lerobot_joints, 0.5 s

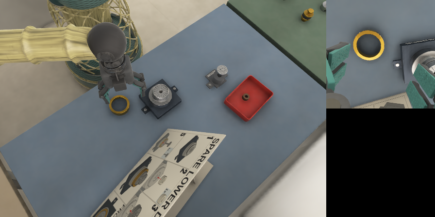R joints 105 43 86 101 99 92 -102, 762 -162 106, 7 2 -100, 34 94 4, 98. Torso joints 438. Camera 1093 -262 776, -30 24 -92, 55 84 4
{"j1.pos": 105.3, "j2.pos": 43.2, "j3.pos": 86.4, "j4.pos": 100.8, "j5.pos": 99.4, "j6.pos": 91.6, "j7.pos": -102.3, "grip.pos": 88, "t1.pos": 437.8}

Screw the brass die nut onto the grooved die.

{"j1.pos": 101.4, "j2.pos": 45.0, "j3.pos": 86.2, "j4.pos": 101.5, "j5.pos": 98.7, "j6.pos": 92.9, "j7.pos": -132.8, "grip.pos": 90, "t1.pos": 436.4}
